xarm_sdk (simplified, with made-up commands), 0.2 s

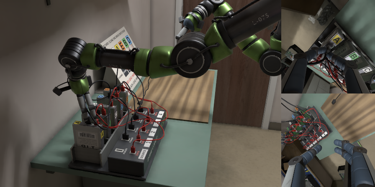R 469 -222 314, 27 28 -92, -52 -77 -38, 31, tips 0 -25 145, 12 23 146, -12 23 146. L 725 174 185, -19 6 -98, 60 -78 -16, 12, tips 0 2 143, 12 -12 143, -12 -43 147. Base. Camera 300 988 690, 25 -87 -43, -96 -27 -2
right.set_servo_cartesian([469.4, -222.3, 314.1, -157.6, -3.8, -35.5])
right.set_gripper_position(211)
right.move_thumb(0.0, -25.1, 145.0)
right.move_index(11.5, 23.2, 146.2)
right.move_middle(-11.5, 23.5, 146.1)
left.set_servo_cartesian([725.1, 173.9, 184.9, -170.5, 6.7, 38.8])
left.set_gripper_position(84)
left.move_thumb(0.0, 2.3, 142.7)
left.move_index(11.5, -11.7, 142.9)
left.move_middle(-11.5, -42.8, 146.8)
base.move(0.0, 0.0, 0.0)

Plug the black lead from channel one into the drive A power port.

right.set_servo_cartesian([470.0, -222.0, 313.9, -157.6, -3.8, -35.4])
right.set_gripper_position(215)
right.move_thumb(0.0, -25.4, 145.1)
right.move_index(11.5, 23.6, 146.3)
right.move_middle(-11.5, 23.3, 146.0)
left.set_servo_cartesian([723.7, 174.1, 180.0, -171.7, 4.6, 38.7])
left.set_gripper_position(0)
left.move_thumb(0.0, -18.6, 129.7)
left.move_index(11.5, 17.1, 125.8)
left.move_middle(-11.5, -43.0, 146.8)
base.move(0.0, -0.1, 0.0)
